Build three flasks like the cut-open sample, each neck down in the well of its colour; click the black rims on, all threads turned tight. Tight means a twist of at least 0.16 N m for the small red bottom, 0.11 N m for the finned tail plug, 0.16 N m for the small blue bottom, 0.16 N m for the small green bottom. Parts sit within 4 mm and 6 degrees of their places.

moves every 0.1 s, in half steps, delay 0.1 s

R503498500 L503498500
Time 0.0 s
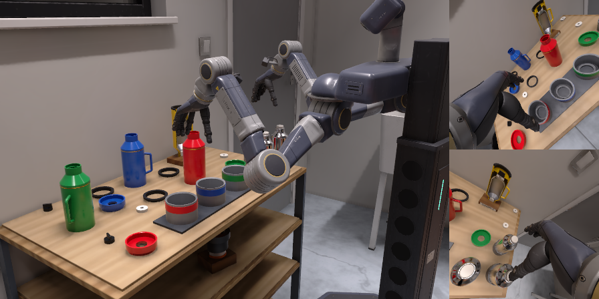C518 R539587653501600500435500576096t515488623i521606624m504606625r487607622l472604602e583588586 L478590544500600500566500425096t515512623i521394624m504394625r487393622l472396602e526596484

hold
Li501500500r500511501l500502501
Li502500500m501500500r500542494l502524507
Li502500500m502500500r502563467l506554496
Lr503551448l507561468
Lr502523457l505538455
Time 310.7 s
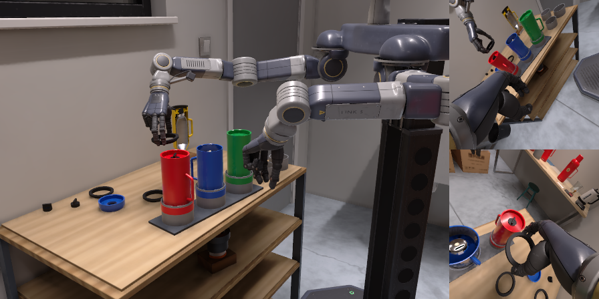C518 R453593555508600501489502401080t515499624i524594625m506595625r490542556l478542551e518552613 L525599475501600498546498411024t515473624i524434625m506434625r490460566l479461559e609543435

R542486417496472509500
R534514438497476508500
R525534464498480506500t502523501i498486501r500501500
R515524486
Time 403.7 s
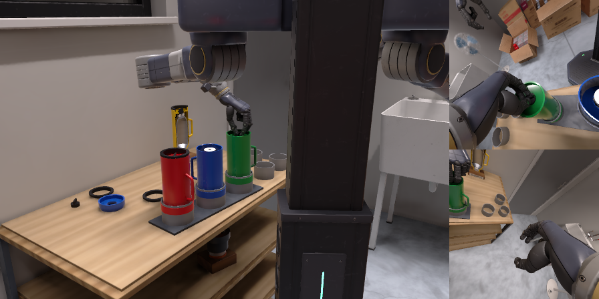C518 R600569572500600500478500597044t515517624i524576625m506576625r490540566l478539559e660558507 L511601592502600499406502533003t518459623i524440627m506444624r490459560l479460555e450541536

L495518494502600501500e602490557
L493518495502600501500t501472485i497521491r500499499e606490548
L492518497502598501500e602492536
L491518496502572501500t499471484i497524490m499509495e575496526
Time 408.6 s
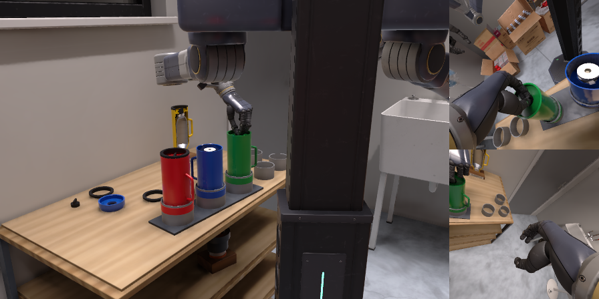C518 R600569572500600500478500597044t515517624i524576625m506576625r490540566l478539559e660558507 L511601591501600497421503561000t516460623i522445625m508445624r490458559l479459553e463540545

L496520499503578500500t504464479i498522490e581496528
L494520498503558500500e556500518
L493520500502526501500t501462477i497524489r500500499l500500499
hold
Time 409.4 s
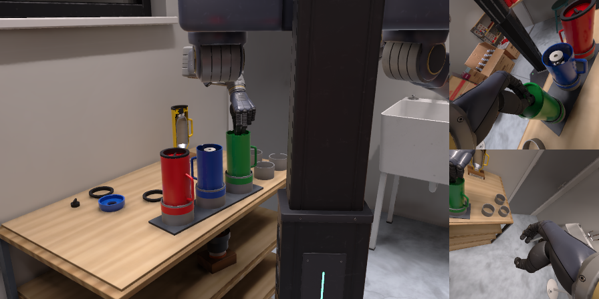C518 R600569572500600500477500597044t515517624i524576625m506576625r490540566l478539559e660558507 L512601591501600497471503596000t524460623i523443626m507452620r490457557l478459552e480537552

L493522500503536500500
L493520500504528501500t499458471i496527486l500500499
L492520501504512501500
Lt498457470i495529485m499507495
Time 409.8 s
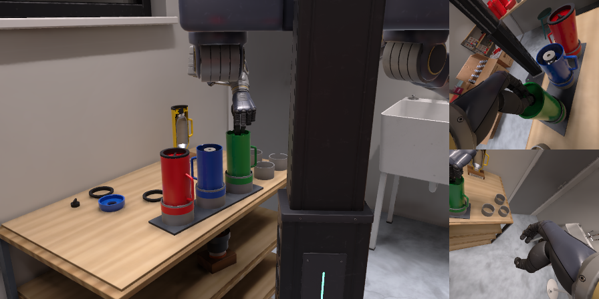C518 R601569572500600500478500597044t515517624i524576625m506576625r490540566l478539559e660558507 L512601591501600497489503599000t526459623i522442626m505456618r490458557l478459552e484537552

hold
Lt499464477i497525488m499506495
L490512500t498485494i499510497m500502499
L490502500t499501500i500499500m500499500
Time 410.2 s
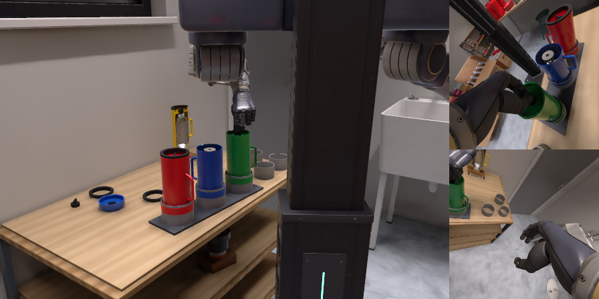C518 R601569572500600500478500597044t515517624i524576625m506576625r490540566l478539559e660558507 L512601591501600497490503599000t528457622i522443626m506457618r490458557l478459551e484537552

L492500501t498503500i500497500m500497500
Lt498503500i499497500m500496501
Lt498504500i499497500m500495501
L493496495t494511501i500492499m501485504r500501504l501502502
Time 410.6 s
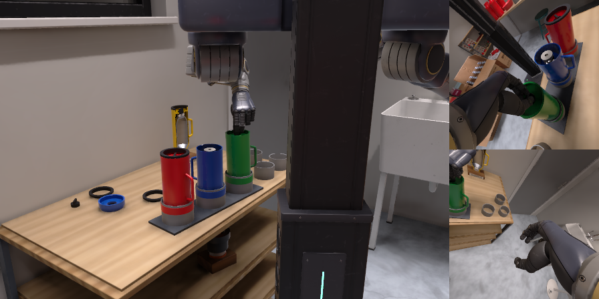C518 R600569572500600500477500597044t515517624i524576625m506576625r490540566l478539559e660558507 L511601592501600498490503599000t527460622i522438626m506454618r490458557l478459551e483536552

L495474497t492511502i502492499m501484505l501502505e499478504
L497450498t492508502i502494499m500487505l501502505e499452504
L498460496t494504501i502501500m500493503r500502504l500500503e500464503
Lr500502504l500500502e505492503
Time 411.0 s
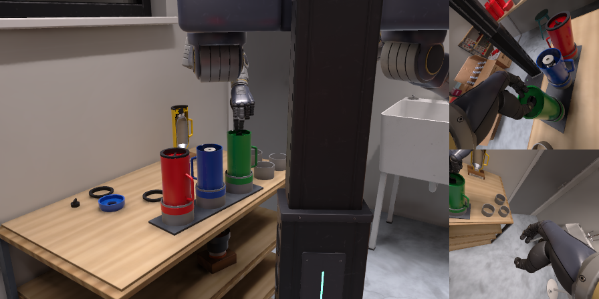C518 R600569572500600500477500597044t515517624i524576625m506576625r490540566l478539559e660558507 L510594592501600498490502599023t518472624i523430625m506437624r490459561l479461556e481531552

Li500503500m500498501
Lt499500500r500500502l501500502
L500498497
L500496497502496501500t499507500i500494500m500493500r500499501l501500502
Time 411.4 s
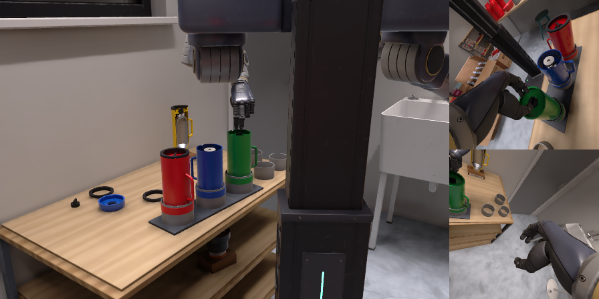C518 R600569572500600500478500597044t515517624i524576625m506576625r490540566l478539559e660558507 L511594592501600498490502600024t516473624i523433625m506434625r490461565l479461558e481529552

L502490501504488505500t499515500i500485500m500484500r500499501l500500501
L502484504505480511500t500522500i500478500m500477500l500500501
L501480508505472513500t500526500i500475500m500475500
L500478510506468512500t500526499i500478500m500475500
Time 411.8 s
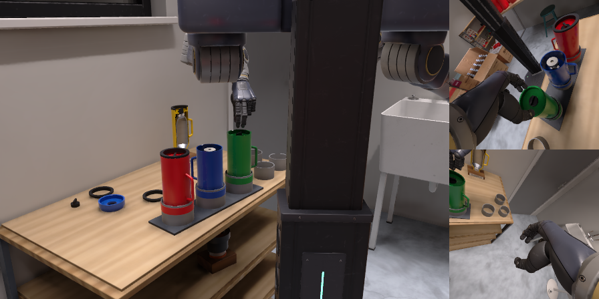C518 R600569572500600500478500597044t515517624i524576625m506576625r490540566l478539559e660558507 L511591593495600501479498598060t515490625i524415626m506415626r490460566l479461559e480528552

L496478509508468513500t500518498
L491480509507466515500i500492498m500491499e492480494
L490482507508466513500i500497499
L485484507508468513500
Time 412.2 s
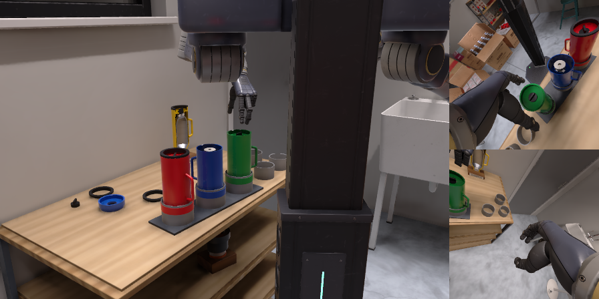C518 R600569572500600500478500597044t515517624i524576625m506576625r490540566l478539559e660558507 L510587596484599503455490589096t515512623i524398625m506394625r490460566l479461560e478525552

L480486508506466512500
L477490508506466512500
L474494506506466512500
L472498505506466512500
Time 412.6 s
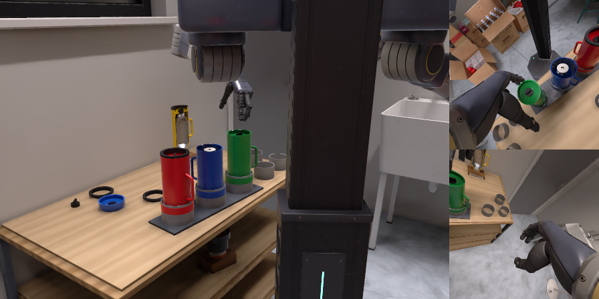C518 R600569572500600500478500597044t515517624i524576625m506576625r490540566l478539559e660558507 L505584598474596503435480574096t515512623i524395624m506394625r490460566l479461560e474522551

L472500505506466512500e483488493
L469504505506466512500
L468506504506466512500
L468508504507466510500
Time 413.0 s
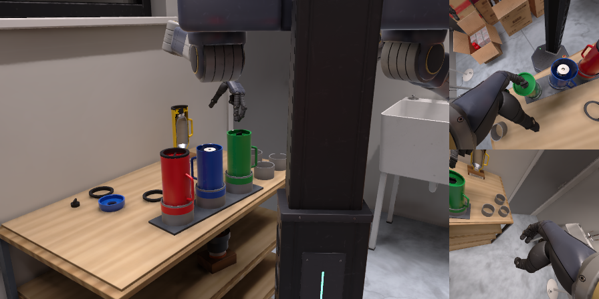C518 R600569572500600500478500597044t515517624i524576625m506576625r490540566l478539559e660558507 L499584600466594500422471556096t515512623i524395624m506394625r490460566l479461560e469520548

L468508504507466510500
L466510503507466510500
L466512503506466509500
L466512503506466509500e484492488
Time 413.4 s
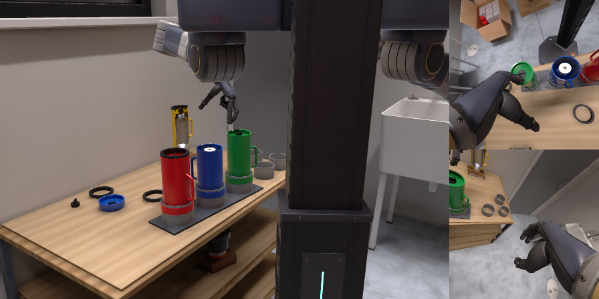C518 R600569572500600500478500597044t515517624i524576625m506576625r490540566l478539559e660558507 L490587601458591494412461528096t515512623i524395624m506394625r490460566l479461560e462519546

L464512502509466509500e479490488
L464512502509466509500
L463516501507466507500
L461518499507466507500
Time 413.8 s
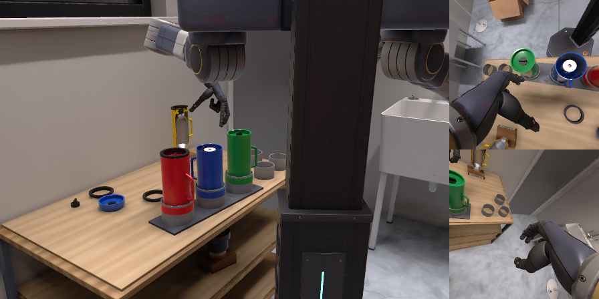C518 R600569572500600500478500597044t515517624i524576625m506576625r490540566l478539559e660558507 L482590602455588487411455502096t515512623i524395624m506394625r490460566l479461560e457518543

L461518499507464507500
L461516499508464506500
L460516498508466506500e480496483
L465514497507472505500
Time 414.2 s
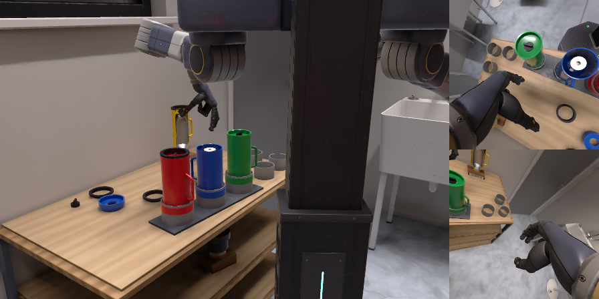C518 R600569572500600500478500597044t515517624i524576625m506576625r490540566l478539559e660558507 L474594602455587479416451475096t515512623i524395624m506394625r490460566l479461560e452519539

L484506498503486502500
L497502498502496501500
hold
hold
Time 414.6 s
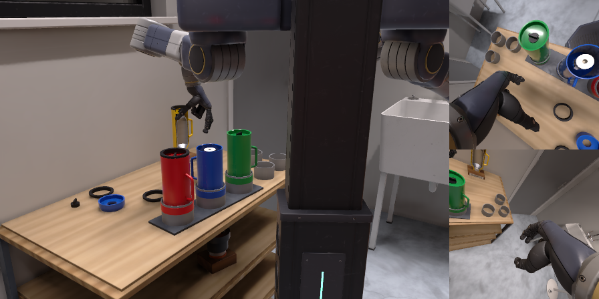C518 R600569572500600500478500597044t515517624i524576625m506576625r490540566l478539559e660558507 L470596602456587477420450466096t515512623i524395624m506394625r490460566l479461560e449518537

hold
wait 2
L502498497
hold
hold
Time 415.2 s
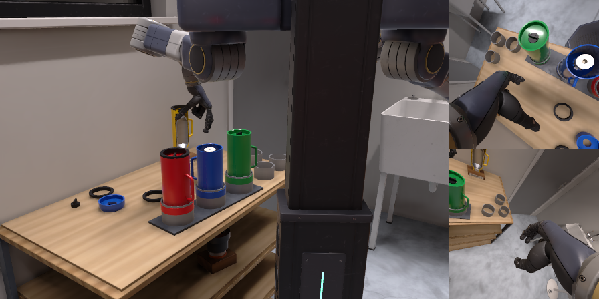C518 R600569572500600500478500597044t515517624i524576625m506576625r490540566l478539559e660558507 L470596602456587477420450466096t515512623i524395624m506394625r490460566l479461560e449518537

L481508496503484502500
L462516498508470503500
L455520495509466504500
L455520495509464504500e483498483
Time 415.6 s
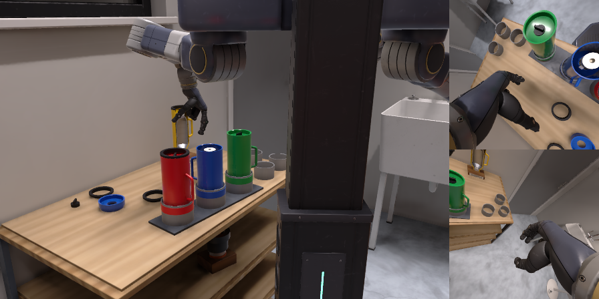C518 R600569572500600500478500597044t515517624i524576625m506576625r490540566l478539559e660558507 L465598602458587474427450453096t515512623i524395624m506394625r490460566l479461560e447518535

L453520494510464503500e483498486
L452520495510464503500
L453522494510464503500
L451524492510466503500
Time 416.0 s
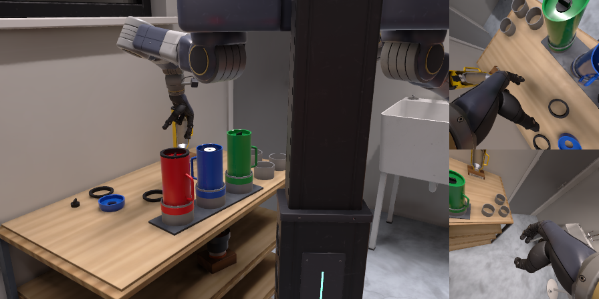C518 R600569572500600500478500597044t515517624i524576625m506576625r490540566l478539559e660558507 L455603601464588469445453431096t515512623i524395624m506394625r490460566l479461560e442518530

L447524492510466503500
L445524491513466502500e484502481
L446524489513466502500
L446524489512466501500
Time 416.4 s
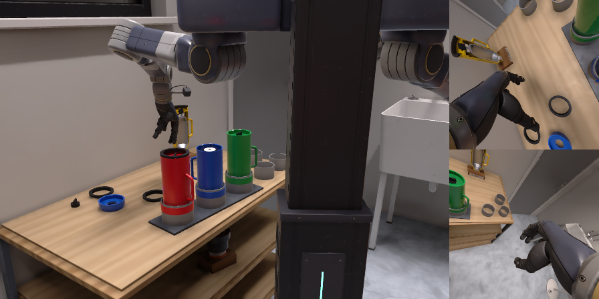C518 R600569572500600500478500597044t515517624i524576625m506576625r490540566l478539559e660558507 L443609600471590468466459415096t515512623i524395624m506394625r490460566l479461560e438519526

L442526488513466499500
L440528487513466499500
L437530485513466499500e487514481
L437530485516466499500e483524476
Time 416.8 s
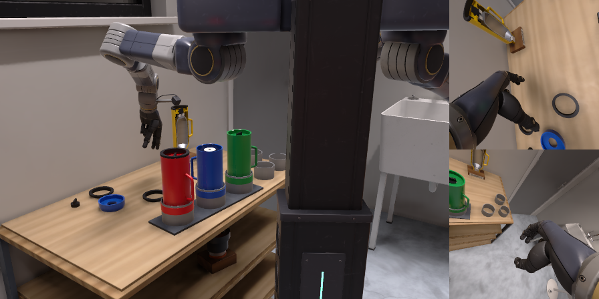C518 R600569572500600500478500597044t515517624i524576625m506576625r490540566l478539559e660558507 L432615598479593470487467407096t515512623i524395624m506394625r490460566l479461560e434522520

L434530485516466499500e481536472
L431532483516466499500
L430534482516468499500
L426536480517468497500
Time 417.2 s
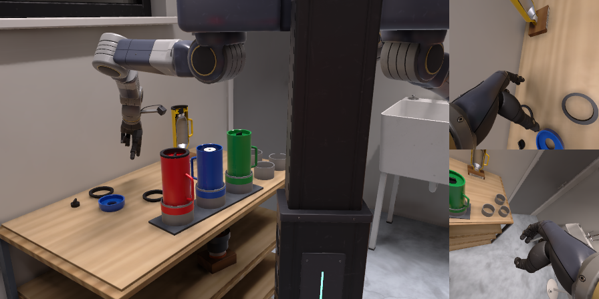C518 R600569572500600500478500597044t515517624i524576625m506576625r490540566l478539559e660558507 L415623595489597477515479403096t515512623i524395624m506394625r490460566l479461560e430528514

L426540477518468496500
L424544476517468497500e498546482
L421548476517468497500e505554489
L424550476518470496500e509566491
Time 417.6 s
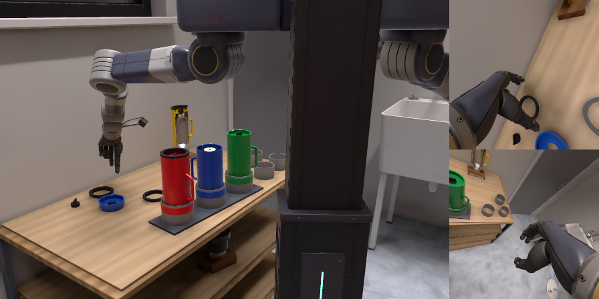C518 R600569572500600500478500597044t515517624i524576625m506576625r490540566l478539559e660558507 L398633591496599488538490408096t515512623i524395624m506394625r490460566l479461560e428538509

L439552476515474496500
L458548480514478498500
L479528488508488499500
L495508494502496501500
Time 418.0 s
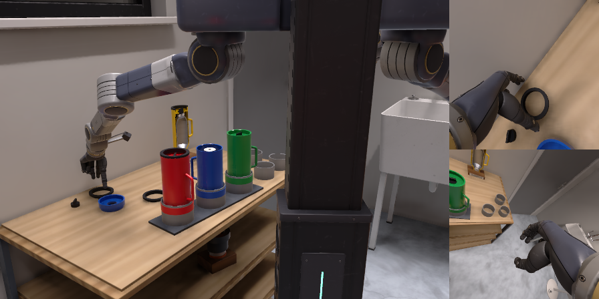C518 R600569572500600500478500597044t515517624i524576625m506576625r490540566l478539559e660558507 L386644587501600499555498416096t515512623i524395624m506394625r490460566l479461560e431552506

hold
hold
hold
hold
L503496500
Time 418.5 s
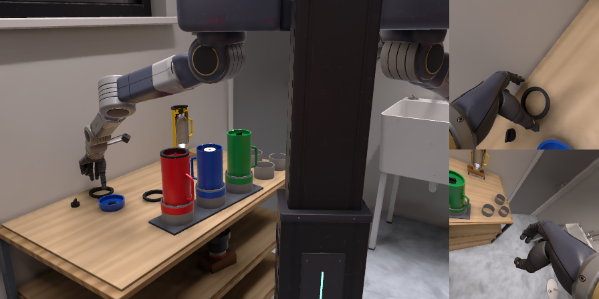C518 R600569572500600500478500597044t515517624i524576625m506576625r490540566l478539559e660558507 L386645587501600499555499417096t515512623i524395624m506394625r490460566l479461560e431553506

hold
hold
hold
L506516495
L511536495
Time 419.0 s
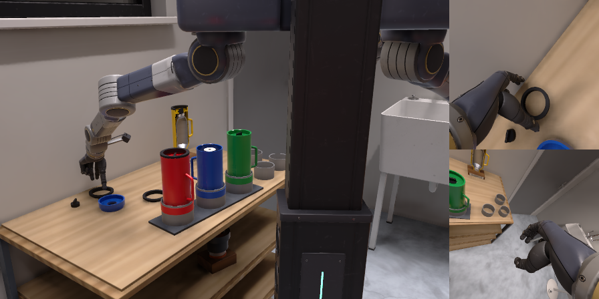C518 R600569572500600500478500597044t515517624i524576625m506576625r490540566l478539559e660558507 L386645587501600499555499417096t515512623i524395624m506394625r490460566l479461560e431553507

L510538497
L504530498
L501516498
hold
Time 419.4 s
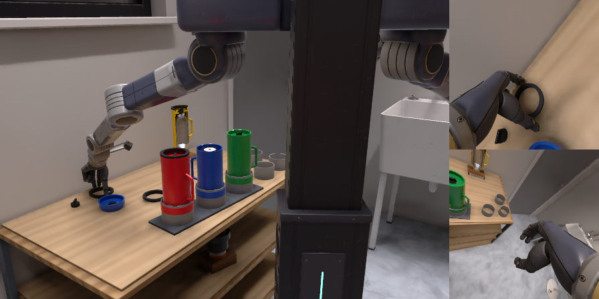C518 R600569572500600500478500597044t515517624i524576625m506576625r490540566l478539559e660558507 L387652587501600499555498417096t515512623i524395624m506394625r490460566l479461560e436560509

hold
hold
Lt500491501i500505501m500506500
hold
Lt500492501i500506501m500506501
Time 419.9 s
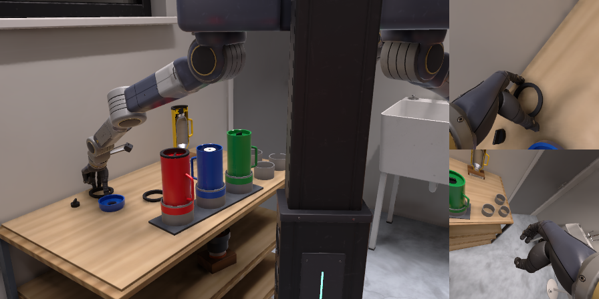C518 R600569572500600500478500597044t515517624i524576625m506576625r490540566l478539559e660558507 L387653587501600499555498417096t515510623i524396625m506395625r490460566l479461560e436560509

Lt500494500i500505500m500506500
Lt500494500i500504500
L502498497t500494500i500504500m500505500
Li500501500m500502500
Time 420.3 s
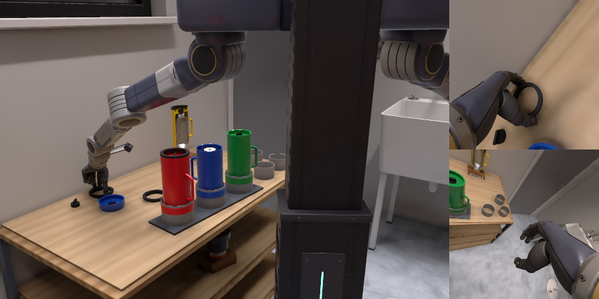C518 R600569572500600500478500597044t515517624i524576625m506576625r490540566l478539559e660558507 L387653587501600499555499417084t515501624i524403625m506402625r490460566l479461560e436560509

Lt500487501i500505501m500506500r500500498l500500498
Lt501479501i499509502m500510501r500500497l501500497
Lt501477500i499511501m500512500
Li499512501m500513500r500500497l501499497
Lr500500497
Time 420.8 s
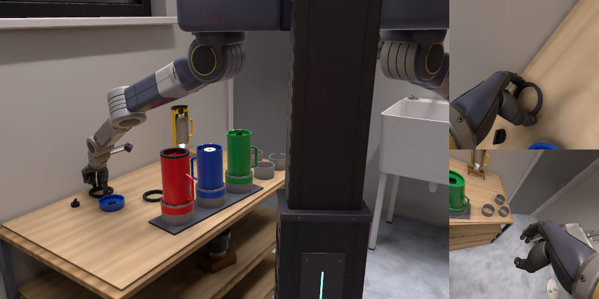C518 R600569572500600500478500597044t515517624i524576625m506576625r490540566l478539559e660558507 L387653587501600499555499417081t515499624i524403626m506402625r490460563l479461557e436560509

Ll500500498
Lr500500497l500500498
L507486497501504498500
L517464497501512496500r500499497l500499498
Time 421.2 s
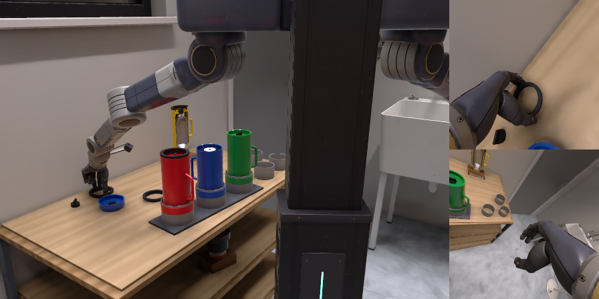C518 R600569572500600500478500597044t515517624i524576625m506576625r490540566l478539559e660558507 L387653587501600499555499417081t515499624i524404625m506403625r490460560l479460554e436560509

L531446498501520496500
L553442498502528494500e465456460
L567444499500534493500t500477500r500499498l500499499e472460463
L576446500500536493500e479470468
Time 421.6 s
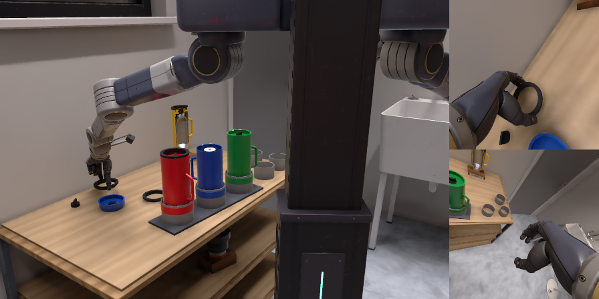C518 R600569572500600500478500597044t515517624i524576625m506576625r490540566l478539559e660558507 L394644587504600499542498409081t515499624i524404625m506403625r490459558l479459552e429553501

L579446502503536492500e483476468
L581446504505534493500r499499499l500499499
L584448503503534495500
L585450501503536495500
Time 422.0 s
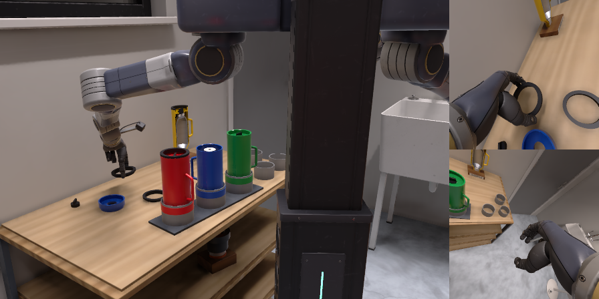C518 R600569572500600500478500597044t515517624i524576625m506576625r490540566l478539559e660558507 L409634587508600499519497402081t515499624i524404625m506403625r490458556l478459551e425546494

L586450500503536495500e494482491
L586450503503534495500
L589452502503534495500
L589452502504536498500
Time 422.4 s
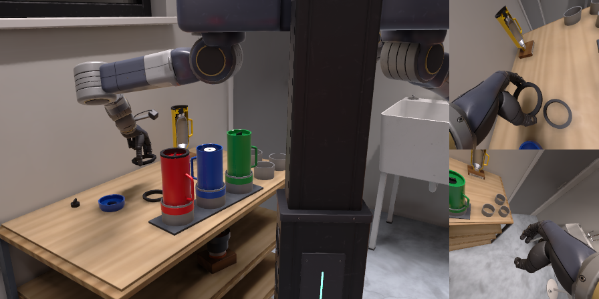C518 R600569572500600500478500597044t515517624i524576625m506576625r490540566l478539559e660558507 L430621588511599499489500401081t515499624i524404625m506403625r490457556l478458551e423542491

L589452502504536498500e499484512
L591452503504534498500e500482517
L594454503504534501500e501482523
L594454503504536501500e503486527
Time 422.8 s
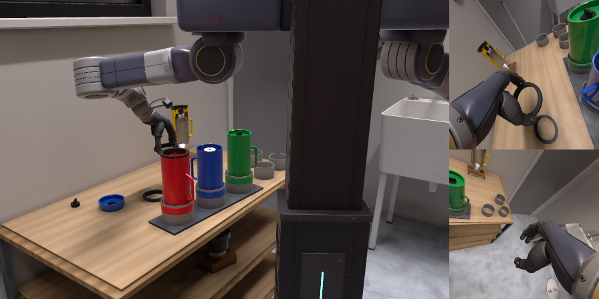C518 R600569572500600500478500597044t515517624i524576625m506576625r490540566l478539559e660558507 L450611589511599499463503407081t515499624i524404625m506403625r490457556l478458551e423539492

L594454503504536501500e506486533
L595458501504534501500t502477500r500499500e508486540
L595460501503534502500e510482544
L596460502503534502500e514484549
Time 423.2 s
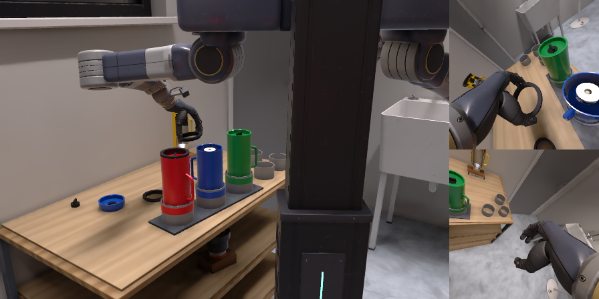C518 R600569572500600500478500597044t515517624i524576625m506576625r490540566l478539559e660558507 L468602589510599499442505419081t515499624i524404625m506403625r490457556l478458551e424535499

L597460505504534505500e520486558
L596466502504534505500e525488562
L598472503502534504500e531488566
L596480502501534506500e538488571
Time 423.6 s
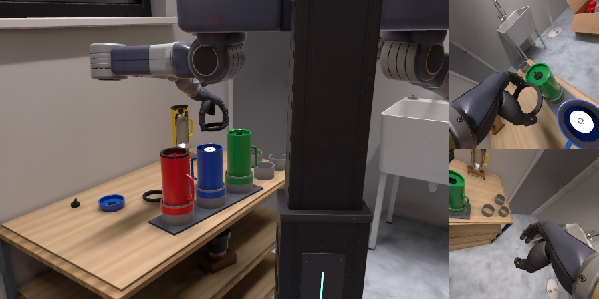C518 R600569572500600500478500597044t515517624i524576625m506576625r490540566l478539559e660558507 L490594590506600499422505437081t515499624i524404625m506403625r490457556l478458551e428531511

L582496502503532507500e540498565
L560516501504528505500e534514549
L534522500500518503500
L512514496
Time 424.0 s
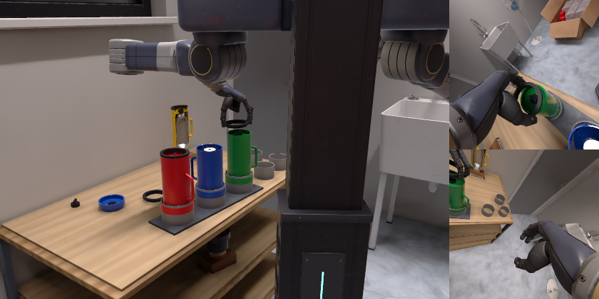C518 R600569572500600500478500597044t515517624i524576625m506576625r490540566l478539559e660558507 L510593591501600500408501461081t515499624i524404625m506403625r490457556l478458551e436530524

hold
L500498497
hold
hold
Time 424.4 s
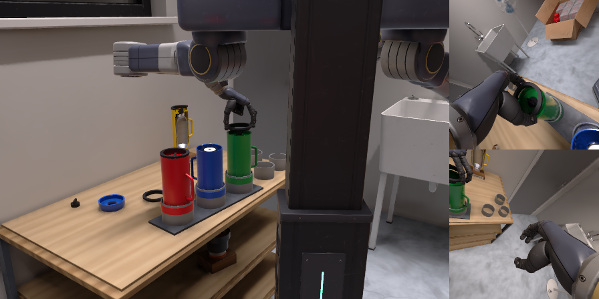C518 R600569572500600500478500597044t515517624i524576625m506576625r490540566l478539559e660558507 L512595591501600499407500464081t515499624i524404625m506403625r490457556l478458551e437532526

hold
L498500499
L498500499
hold
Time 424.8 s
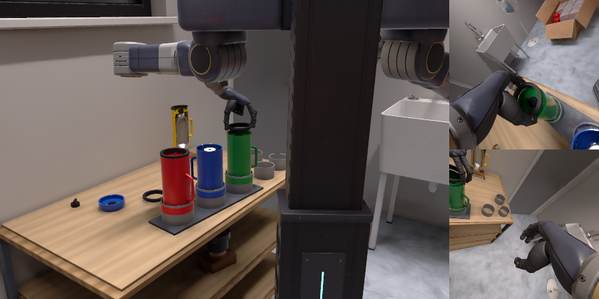C518 R600569572500600500478500597044t515517624i524576625m506576625r490540566l478539559e660558507 L512595591501600499407501464081t515499624i524404625m506403625r490457556l478458551e437532526

hold
L500510497
L500522497
L498522499
L500514497
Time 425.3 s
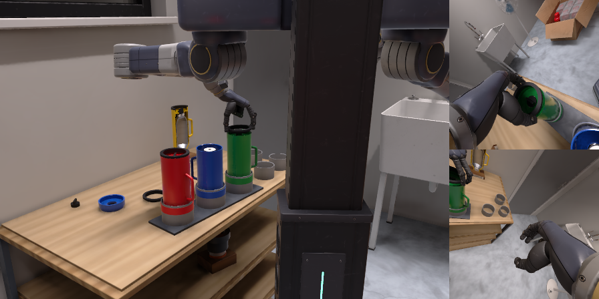C518 R600569572500600500478500597044t515517624i524576625m506576625r490540566l478539559e660558507 L512597591501600499407501464081t515499624i524404625m506403625r490457556l478458551e438533526

L500506497
hold
hold
Lt500483500i500508501m500509500
